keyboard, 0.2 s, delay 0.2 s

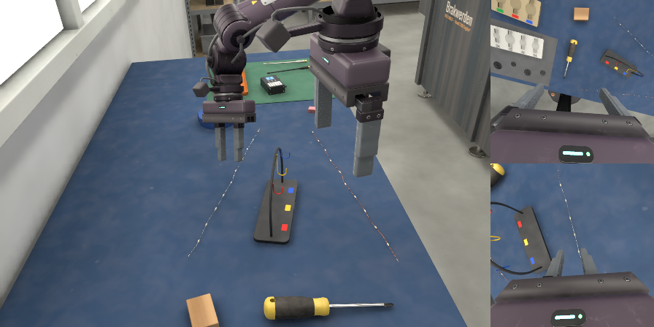R -68 504 794, -4 90 -43, -87 18 46, 33. L 101 276 456, 0 100 0, -22 0 97, 110. Camera 1428, -4 55 83, 100 7 0

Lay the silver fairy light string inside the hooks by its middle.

R> a2 f5 s2 i8 q3
